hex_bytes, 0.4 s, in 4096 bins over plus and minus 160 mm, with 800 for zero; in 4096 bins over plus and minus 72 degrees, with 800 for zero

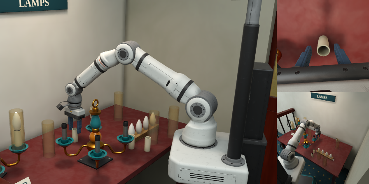R -303 740 1645, 0 100 0, -76 0 65, 54. Camera 809, 1 30 95, 100 -4 0

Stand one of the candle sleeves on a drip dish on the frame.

7FE7FC8C9800800800814
